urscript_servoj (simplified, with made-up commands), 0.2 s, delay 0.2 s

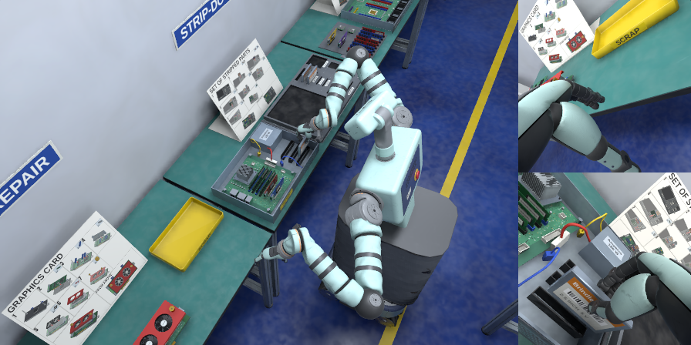R joints 132 60 -99 134 97 -88 135, 451 -78 115, 0 0 -100, 100 -2 0, 4, tips 13 30 104, 18 46 105, 3 47 105. L joints -44 68 73 138 101 -96 78, 319 489 112, 0 0 -100, -87 -50 0, 81, tips 13 10 103, 18 -89 104, 3 -90 105. Torso joints 140. Base. Camera -15 1029 1511, 32 -50 -80, -88 -47 -6
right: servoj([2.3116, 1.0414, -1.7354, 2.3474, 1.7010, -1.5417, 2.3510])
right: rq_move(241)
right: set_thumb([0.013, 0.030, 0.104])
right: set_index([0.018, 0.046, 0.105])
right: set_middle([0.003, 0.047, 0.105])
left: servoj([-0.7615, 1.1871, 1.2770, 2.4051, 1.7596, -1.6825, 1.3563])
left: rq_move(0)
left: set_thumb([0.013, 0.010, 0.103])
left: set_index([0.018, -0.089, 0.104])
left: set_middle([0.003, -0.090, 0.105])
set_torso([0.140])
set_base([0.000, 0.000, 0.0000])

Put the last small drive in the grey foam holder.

right: servoj([2.2871, 1.3299, -1.6952, 2.2851, 1.7637, -1.4927, 1.9736])
right: rq_move(255)
right: set_thumb([0.015, 0.044, 0.100])
right: set_index([0.016, 0.036, 0.101])
right: set_middle([0.003, 0.043, 0.103])
left: servoj([-0.7609, 1.1886, 1.2751, 2.4036, 1.7585, -1.6818, 1.3563])
set_base([0.000, 0.000, 0.0005])
